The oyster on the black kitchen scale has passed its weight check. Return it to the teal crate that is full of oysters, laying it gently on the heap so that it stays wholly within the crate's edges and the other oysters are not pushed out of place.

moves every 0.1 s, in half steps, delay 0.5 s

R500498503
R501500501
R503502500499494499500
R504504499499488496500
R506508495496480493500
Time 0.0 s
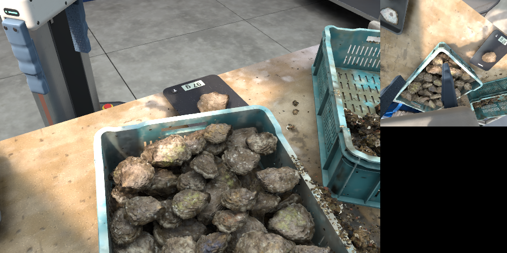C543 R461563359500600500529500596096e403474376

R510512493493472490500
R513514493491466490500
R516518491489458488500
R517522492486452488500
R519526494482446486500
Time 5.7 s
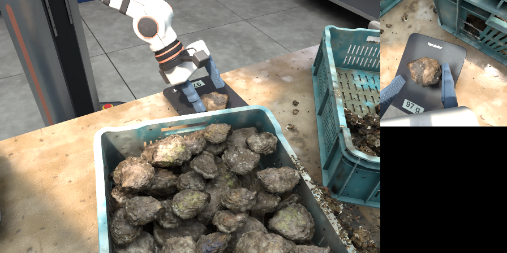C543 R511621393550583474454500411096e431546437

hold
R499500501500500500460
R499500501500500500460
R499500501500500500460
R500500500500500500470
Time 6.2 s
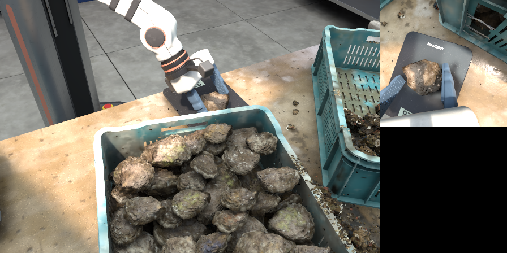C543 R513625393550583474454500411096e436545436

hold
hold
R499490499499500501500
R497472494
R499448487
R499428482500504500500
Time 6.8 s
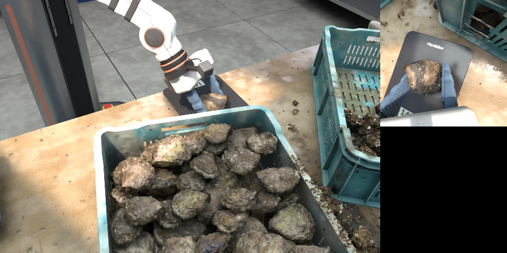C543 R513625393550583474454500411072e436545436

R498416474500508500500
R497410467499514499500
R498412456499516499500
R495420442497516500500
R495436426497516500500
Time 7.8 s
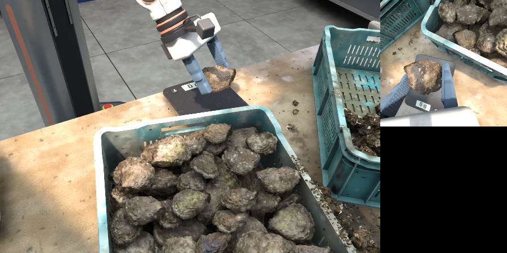C543 R511595379547582467443500418072e428546428

R496498463
R498498486
hold
R500498503
hold
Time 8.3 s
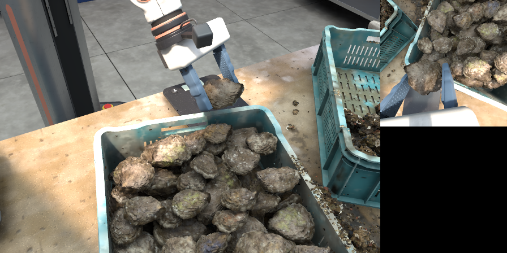C543 R510590358543582462434500425072e429542415

R501498501500506500500
R501496499500514500500
R501494499500522500500
R502492496497528500500
R503492494497532500500
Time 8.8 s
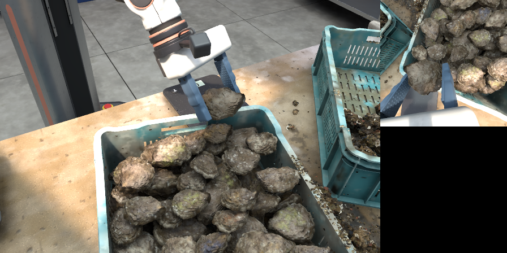C543 R510590352543582461432500426072e430541412

R503492494499534499500
R503492494500536500500
R503492494500536500500
R502492496499536499500
R502492496499536499500
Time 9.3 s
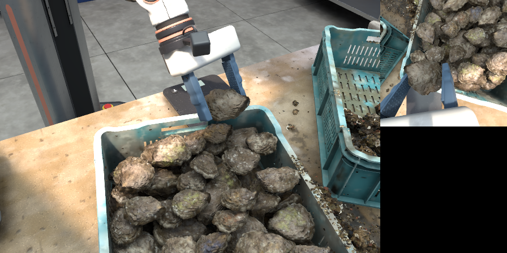C543 R510589351534581453420499440072e436541415

R502490496500534500500
R500490497499534501500
R500492497497536500500
R502492496499536499500
R501492499500532500500
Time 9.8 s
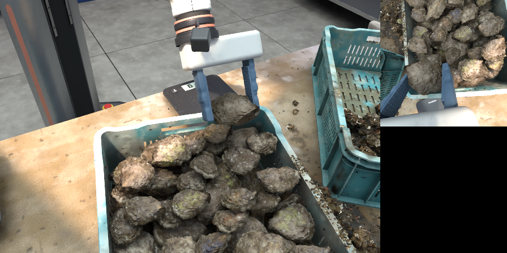C543 R511588349517581444404500472072e447539417

R500492500500528500500
R500492500499524499500
R500494500499518499500
R500496500500512500500
R500496503500504500500
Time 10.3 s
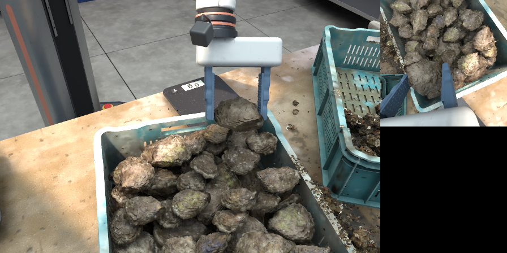C543 R511586347496581441400499506072e459532416

hold
hold
R499498501
R499504501
R499514501e501516499
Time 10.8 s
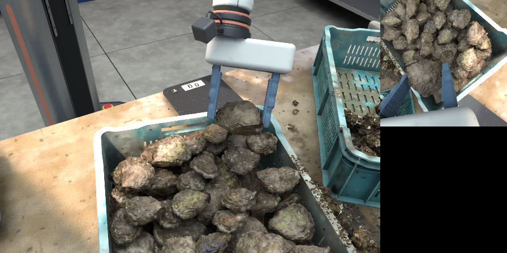C543 R512585347486581443403499523072e465527415

R500530503e500534500
R499544501e501540499
R499548501e504536499
R500540503e501536499
R500534503e500538500
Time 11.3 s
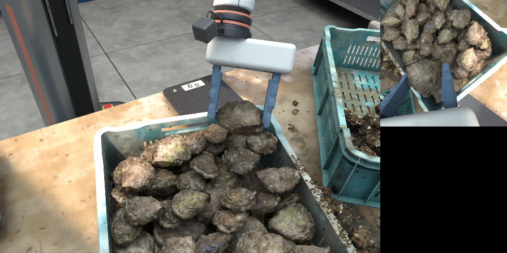C543 R512586347486581443403499523072e465528415

R500534503e500538500
R499532501e499540499
R499520501e496540498
hold
hold
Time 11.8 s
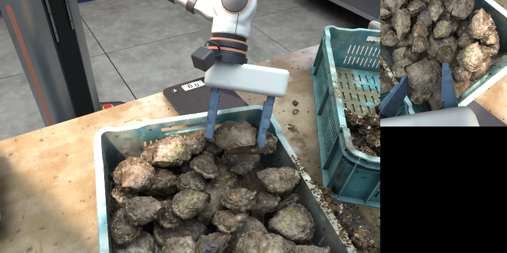C543 R512598347486581443403499523072e466539415

hold
R500498503
hold
R500500503
R499504501
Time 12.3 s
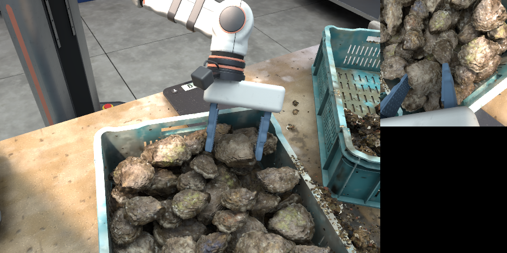C543 R512604347486581443403499523072e465546415

R499506501
R499508501
R500512503
R499498501
hold
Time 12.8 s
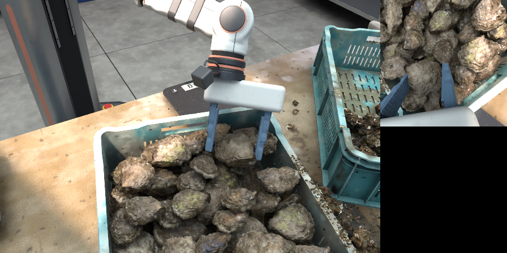C543 R512604347486581443403499523072e465545415

hold
hold
hold
R500498503
hold
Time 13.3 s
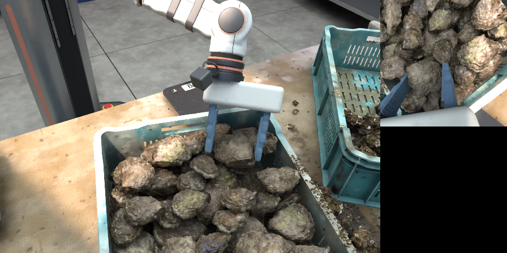C543 R512605347486581443403500523072e465545415

R500498503500500500510
hold
hold
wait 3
R497498503
R494494503
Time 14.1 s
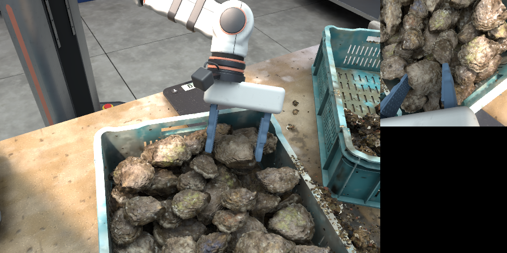C543 R512605347486581443403499523081e466545415

R494486505
R497472508
R502454517
R505436526
R506426536
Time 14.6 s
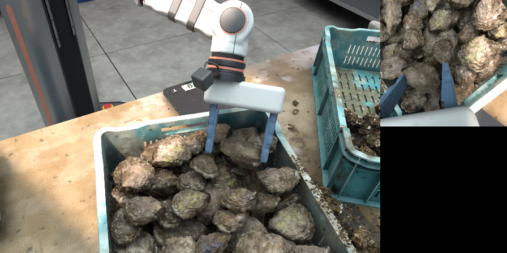C543 R512604347486581443403499523082e465546415

R508424541
R508434539
R506444533
R503462524
R501482513
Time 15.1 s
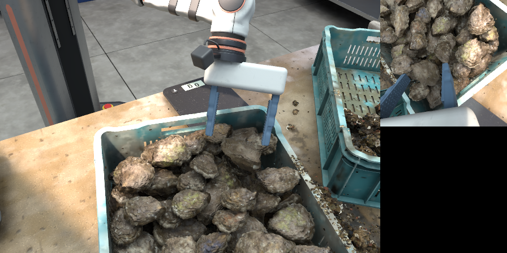C543 R512593351487581443403500522082e462549418

R500494503
hold
hold
hold
hold
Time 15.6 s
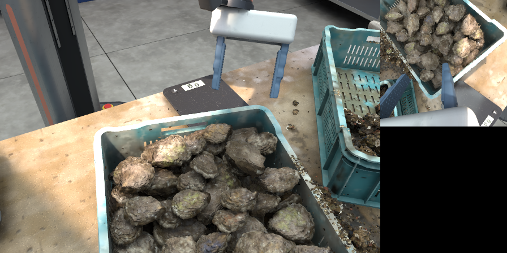C543 R514578359487581443403500522082e464549422

R498496504
hold
R498498504
hold
hold
hold
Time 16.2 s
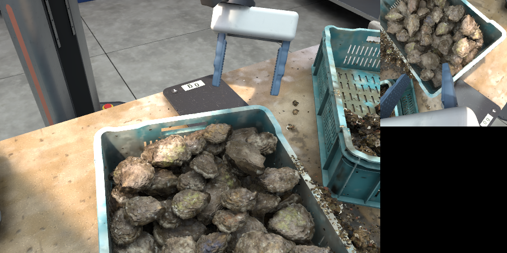C543 R514578359486581443403499523082e464549422

hold
hold
hold
hold
hold
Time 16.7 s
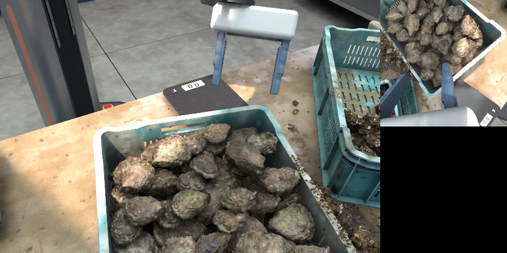C543 R514578359486581443403499523082e464549422

hold
hold
hold
hold
hold
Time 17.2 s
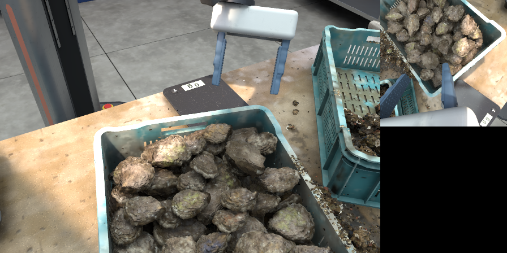C543 R514578359486581443403499523082e464549422

done
